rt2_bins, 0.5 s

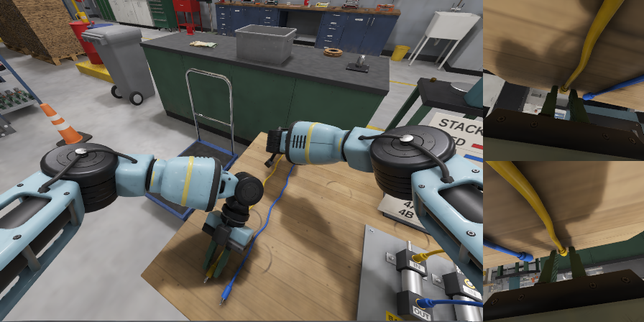R 755 -193 9, 66 -38 -65, 50 87 0, 22. L 307 70 11, -66 38 -64, -50 -87 0, 22. Base. Head 0 46. Camera 198 0 495, 69 0 -72, 0 -100 0

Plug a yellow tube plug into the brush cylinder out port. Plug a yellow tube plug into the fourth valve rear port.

0 128 128 127 128 128 126 255 128 128 128 128 128 128 254 128 128 128 128 128
